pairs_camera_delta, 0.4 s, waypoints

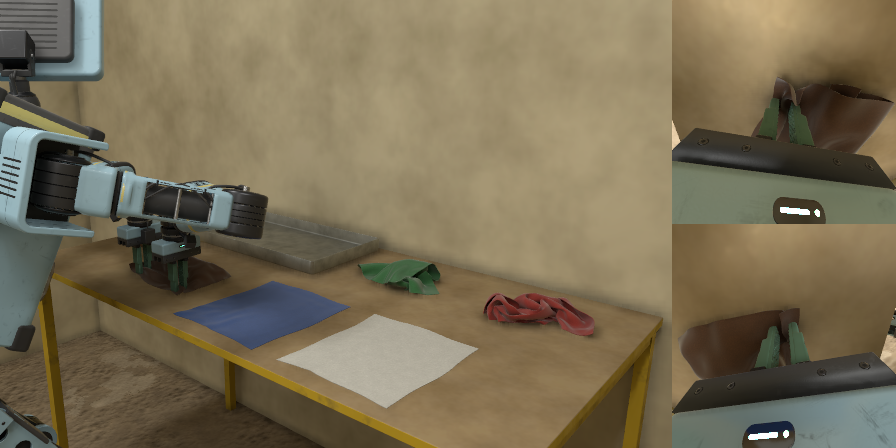R -389 151 1570, -1 97 26, -64 19 -74, 15. L -515 117 1695, 0 97 25, 65 -19 74, 15. Base. Camera 1366, 1 -97 -26

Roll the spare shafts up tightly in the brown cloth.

R: position x=+0 y=+2 z=+1 grip=-6 | L: position x=+0 y=+2 z=+1 rotation rx=+0.0 ry=+0.0 rz=-0.1 grip=-7
